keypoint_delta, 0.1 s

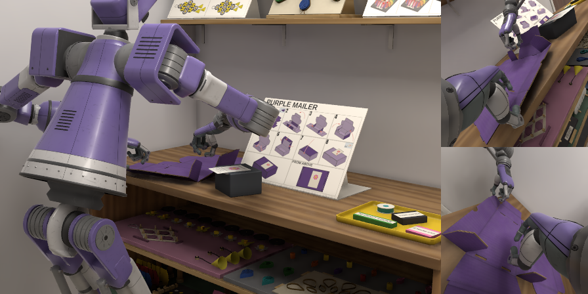R -61 452 2110, -6 99 15, -81 -14 57, 6, tips 17 32 107, 18 62 108, 6 44 74, -10 40 66. L -298 495 2126, 25 97 7, -93 26 -27, 25, tips 16 -19 106, 16 -75 107, 7 -43 74, -10 -41 66. Base. Camera 524, 0 19 98, 100 0 0

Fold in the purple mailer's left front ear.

R468526522524500480518505488t500500500i499500500m500500500r500500500 L500511501496501499504499501t500500500i500500500m500500500r500500500 B500500500
